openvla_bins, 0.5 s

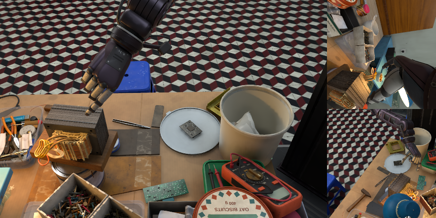R -137 -27 627, -59 51 63, -14 71 -70, 54, tips 13 -6 104, 12 84 105, 5 37 63, -9 34 56, -18 32 50. Camera 740, -2 -70 -71

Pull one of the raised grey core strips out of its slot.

98 142 148 129 127 129 67 129 142 119 129 113 119 128 128 128 128 128 128 128 128 128
